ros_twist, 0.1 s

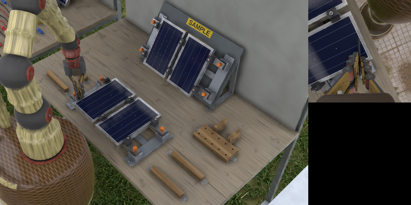R 326 204 143, -5 -11 -99, -93 37 1, 3. Base. Camera -280 -1014 1475, 45 52 -73, 75 -66 0

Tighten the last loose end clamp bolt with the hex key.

twist: {linear: {x: 0.022, y: 0.004, z: 0.078}, angular: {x: 0.04, y: -0.03, z: 0.92}}
gripper: {position: 0.000}
cmd_vel: {linear: {x: 0.000, y: 0.000}, angular: {z: 0.00}}
